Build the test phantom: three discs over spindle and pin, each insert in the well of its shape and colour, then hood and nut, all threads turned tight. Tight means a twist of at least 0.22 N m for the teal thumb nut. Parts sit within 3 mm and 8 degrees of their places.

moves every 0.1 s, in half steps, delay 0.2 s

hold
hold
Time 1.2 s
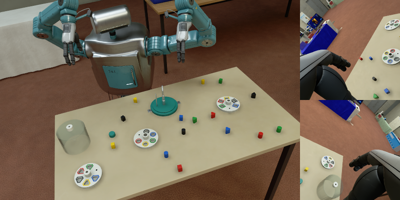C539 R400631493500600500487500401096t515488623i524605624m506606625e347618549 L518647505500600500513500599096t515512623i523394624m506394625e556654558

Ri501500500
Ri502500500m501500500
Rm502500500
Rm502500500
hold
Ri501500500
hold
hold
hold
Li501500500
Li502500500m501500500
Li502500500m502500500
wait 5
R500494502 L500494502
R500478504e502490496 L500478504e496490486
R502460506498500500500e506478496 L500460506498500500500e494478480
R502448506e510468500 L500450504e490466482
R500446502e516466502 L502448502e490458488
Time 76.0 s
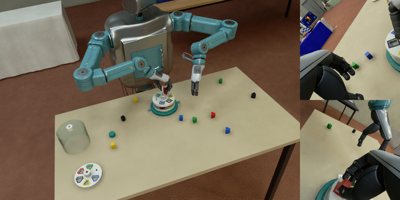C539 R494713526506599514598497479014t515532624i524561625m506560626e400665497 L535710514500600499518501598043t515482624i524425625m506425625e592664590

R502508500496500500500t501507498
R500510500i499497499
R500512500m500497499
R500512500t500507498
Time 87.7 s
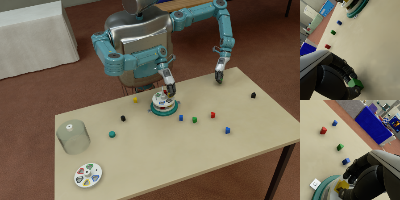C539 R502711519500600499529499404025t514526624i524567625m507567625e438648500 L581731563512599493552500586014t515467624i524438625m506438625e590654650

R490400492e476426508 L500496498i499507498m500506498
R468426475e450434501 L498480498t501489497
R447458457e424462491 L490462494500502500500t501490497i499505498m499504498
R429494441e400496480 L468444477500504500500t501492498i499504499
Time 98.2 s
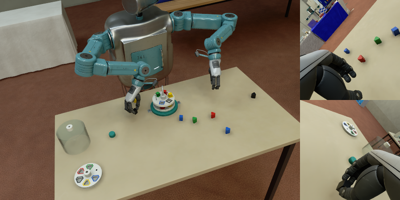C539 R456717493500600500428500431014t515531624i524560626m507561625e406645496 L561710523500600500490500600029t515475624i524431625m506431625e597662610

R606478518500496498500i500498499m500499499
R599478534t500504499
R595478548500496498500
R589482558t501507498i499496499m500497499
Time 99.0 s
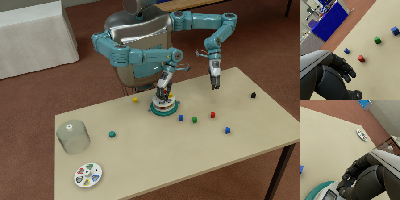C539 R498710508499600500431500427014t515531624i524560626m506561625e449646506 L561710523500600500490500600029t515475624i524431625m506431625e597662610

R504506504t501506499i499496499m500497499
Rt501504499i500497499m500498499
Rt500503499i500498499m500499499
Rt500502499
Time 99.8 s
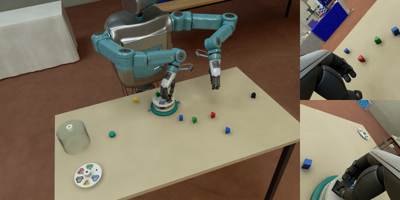C539 R499713509500600499431499428015t515530624i524560626m507561625e451649507 L561710522500600500491500600029t515475624i524431625m506431625e597662610

R500510498498502500500t501507498
R500512500t501505499i500496499m499497499
R500512500t500504499i500497499
R500512500m500498499
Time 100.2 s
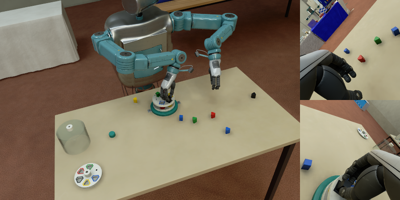C539 R499715509500600497429498429014t515531624i524560626m507561625e451654507 L561710522500600500491500600029t515475624i524431625m506431625e597662610

R500508500t500503499i499498499
Rm500499500
hold
Rt501507498i500497499m500497499
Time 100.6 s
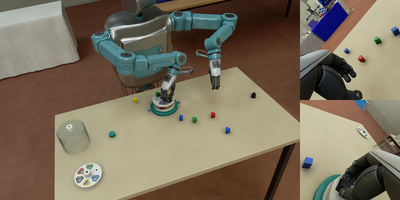C539 R499717509500600497429498429015t515530624i524560625m506561626e452655507 L561710522500600500491500600029t515475624i524431625m506431625e597662610

Rt501506499m500497499 L498500498
Rt500502500i500499500m500499500 L488504492500502500500
Rt500499500i500501500m500501500 L472508479500504502500
Rt500498500i499502500m500502500 L453516465500508504500
R500498500t500497500i500502500m500502500 L435520453500512506500e485514434
R498482500t500497500i500503500m500503500 L425522445500514506500e479516424
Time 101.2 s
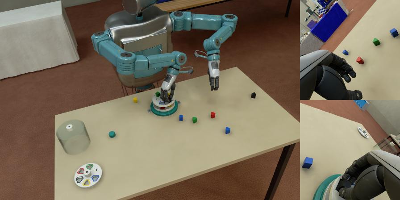C539 R499717509500600497429498429016t515530624i524560626m507561626e452655507 L559711520500600500492500600029t515475624i524431625m506431625e597663607

R496462496500498500500t500495500i500507500m500507500 L421522442500514506500e473520421
R480452478500494500500t500490500i500512500m500511500e472454485 L421524442500514508500e467524423
R463452459502490500500i500511500m500510500e452432479 L421524442498514508500e463522429
R443470439502488500500t501495500e432436475 L419524442498516506500
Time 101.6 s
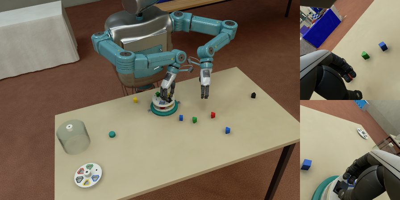C539 R499712508500600497430498429027t515525624i524566625m507567626e449650505 L541716508495600501503499600029t515475624i524431625m506431625e590668587

R429490427502486500500e413464468 L419524442500516506500
R423504421502486500500e403484468 L425524443500514506500
R423512421500486500500e404494474 L429522447500512508500
R423514421500486500500e404500480 L445516459500510506500
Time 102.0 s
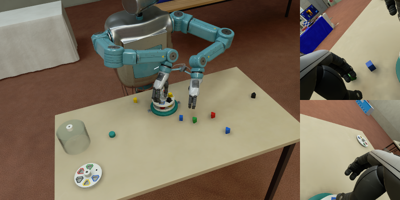C539 R486707495500600498437499422042t515518624i524575625m507575626e432641499 L524721496490599502514499599029t515475624i524431625m506431625e581672572

R423514421500486500500e404504486 L462512473500506504500
R423514421500486500500e408500494 L482506486
R425514423500486500500 L494502496
R425514423500486500500
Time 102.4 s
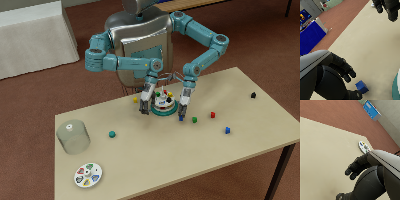C539 R472709480501600499444499417042t515518624i524575625m507575626e417641496 L514724488487599503520500598029t515475624i524431625m506431625e575674565

R423516421500486500500
R424516419500486500500e428510511
R423514421500486500500e432504515
R425512421498486500500
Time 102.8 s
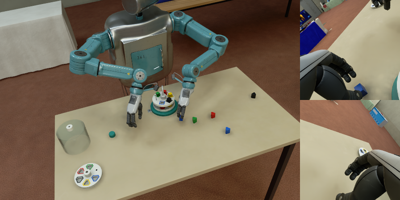C539 R454713462500600499455500411042t515518624i524576625m507575626e395643498 L514725488486599503520500598029t515475624i524431625m506431625e574674565

R425514421498486500500
R423516421500484500500
R423516421500484500500e462514513
R423514421500486500500e474512510
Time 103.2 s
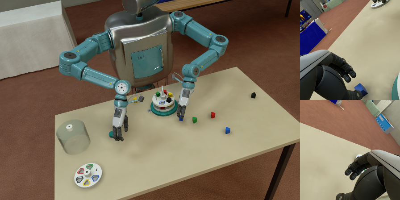C539 R438716445500600500464500407042t515518624i524576625m507575626e383646501 L514724488486599503520500598029t515475624i524431625m506431625e574674565

R425514421500486500500e482512508
R425514423500486500500e490516504
R425514423498486500500e498522498
R427514423498486500500e510524492
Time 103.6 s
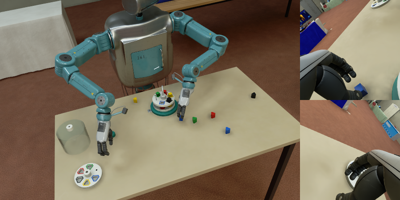C539 R422719428500600501475501403042t515518624i524576625m507575626e379649502 L514724488486599503520500598029t515475624i524431625m506431625e574674565

R431514425500486500500
R447510441498490500500
R463508459498494500500
R482504480
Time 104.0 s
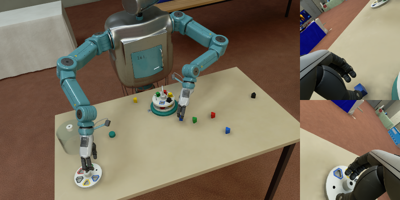C539 R407722412500600501485501401042t515518624i524576625m507575626e383654500 L514725488486599503520500598029t515475624i524431625m506431625e574674565

hold
hold
hold
L500506500500502500500
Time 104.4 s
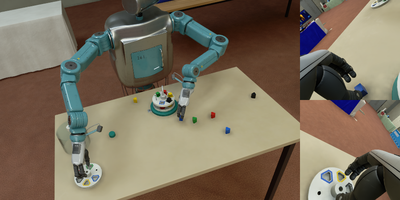C539 R403723409500600500487500401042t515518624i524576625m507575626e384656500 L514724488486599503520500598029t515475624i524431625m506431625e574674565

L500514500
L500524502
L500526502
L500524500
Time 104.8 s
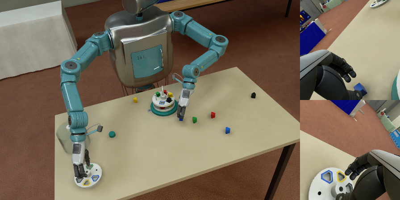C539 R403723409500600500486500401042t515518624i524576625m507575626e384656500 L514726488486599503521500598029t515475624i524431625m506431625e574676565

L500518498
L500510500
hold
hold
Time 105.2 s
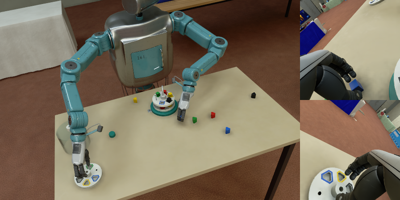C539 R403723409500600500486500401042t515518624i524576625m507575626e384656500 L514731488486599503521500598029t515475624i524431625m506431625e573678566

hold
Lt500495500i500505500m500505500
L500500500500502500500
Lt500495500i500505500m500505500
L500500500500500500500t500496500i500504500m500504500
